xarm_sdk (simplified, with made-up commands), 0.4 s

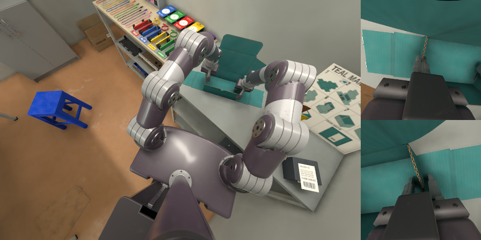R 598 -152 25, 39 1 -92, 4 -100 0, 37. L 594 77 58, 26 0 -96, 1 -100 0, 2. Base. Camera -7 22 711, 33 14 -93, 39 -92 0
right.set_servo_cartesian([598.4, -151.9, 25.2, 180.0, -22.9, 2.2])
right.set_gripper_position(336)
left.set_servo_cartesian([593.8, 77.0, 57.7, 179.9, -15.3, 0.6])
left.set_gripper_position(16)
base.move(0.0, 0.0, 0.0)

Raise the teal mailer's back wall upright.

right.set_servo_cartesian([607.1, -152.0, 17.4, 179.9, -23.2, 2.1])
left.set_servo_cartesian([593.1, 77.0, 54.2, 180.0, -14.5, 0.4])
left.set_gripper_position(0)
base.move(0.0, 0.1, 0.0)
